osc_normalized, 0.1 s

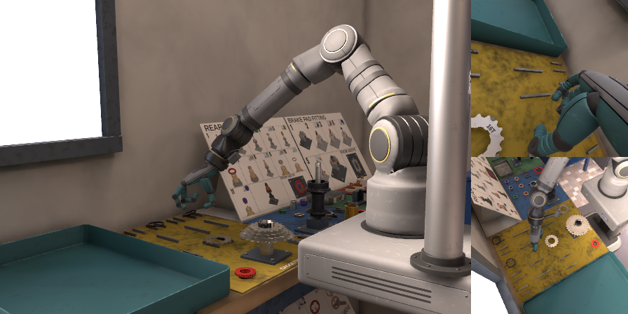R 530 81 873, -8 8 -99, 75 67 -1, 26, tips 13 13 91, 13 66 92, 5 37 63. Camera -255 859 1147, 64 -76 -13, -77 -64 -1

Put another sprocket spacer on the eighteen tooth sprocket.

[0.142, -0.005, -0.032, -0.013, -0.007, -0.079, 0.28, 0.000, 0.000, 0.000, 0.000, 0.000, 0.000, 0.000, 0.000, 0.000]
